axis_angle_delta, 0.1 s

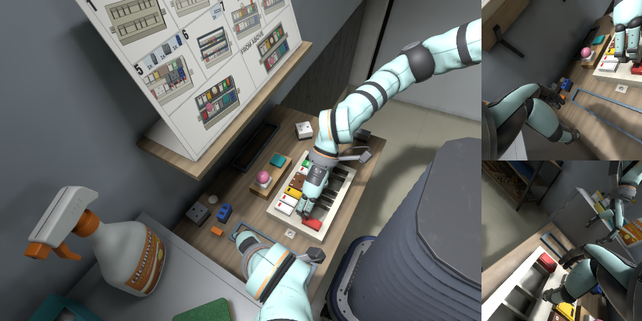R 362 102 78, 2 0 -100, 5 100 0, 53, tips 13 6 104, 18 72 105, 4 72 106. L 404 294 121, 0 0 -100, -94 34 0, 50, tips 13 -8 104, 17 -71 106, 4 -71 105. Base. Camera 269 409 671, 43 -44 -79, -82 -56 -14

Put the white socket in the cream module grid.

right position: 2.4 -4.3 0.0; rotation: 0.04 0.05 -1.00 7.5; gripper: 5.4; thumb: 0.0 -0.1 0.0; index: 0.0 0.0 0.0; middle: 0.0 0.1 0.0
left position: 0.0 0.0 0.0; gripper: 5.0; thumb: 0.0 0.0 0.0; index: 0.0 0.0 0.0; middle: 0.0 0.0 0.0
base: 0.0 0.0 0.0
